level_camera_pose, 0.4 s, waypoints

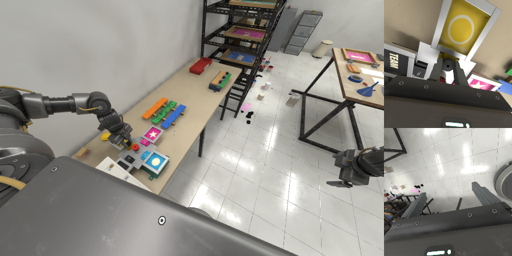R 590 524 193, 24 94 24, -48 33 -81, 110. L -362 625 381, 0 100 0, 35 0 94, 27. Base. Head 20 52. Camera 727, 0 78 62, 100 0 0
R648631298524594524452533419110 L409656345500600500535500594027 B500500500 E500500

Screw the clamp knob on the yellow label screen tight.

L409656345500600500594500533000 E499500
